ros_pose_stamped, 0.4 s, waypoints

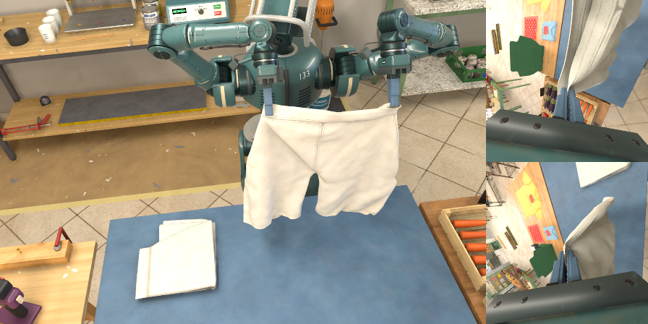R 399 -84 584, 58 0 -82, -82 0 -58, 4. L 399 256 582, 57 0 -82, -82 0 -57, 3. Base. Camera 1270 -158 1289, -70 -1 -72, 6 100 -6
right_pose: {position: {x: 0.3988, y: -0.0837, z: 0.5843}, orientation: {x: -0.675, y: 0.673, z: -0.213, w: 0.216}}
right_gripper: {position: 0.0038}
left_pose: {position: {x: 0.3993, y: 0.2557, z: 0.5817}, orientation: {x: -0.674, y: 0.676, z: -0.213, w: 0.211}}
left_gripper: {position: 0.0029}
base: {forward: 0.0000, left: 0.0000, turn_left: 0.000}

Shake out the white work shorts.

right_pose: {position: {x: 0.3986, y: -0.0838, z: 0.5847}, orientation: {x: -0.675, y: 0.673, z: -0.214, w: 0.216}}
right_gripper: {position: 0.0058}
left_pose: {position: {x: 0.3991, y: 0.2558, z: 0.5821}, orientation: {x: -0.674, y: 0.675, z: -0.213, w: 0.211}}
left_gripper: {position: 0.0041}
base: {forward: -0.0002, left: 0.0001, turn_left: 0.000}
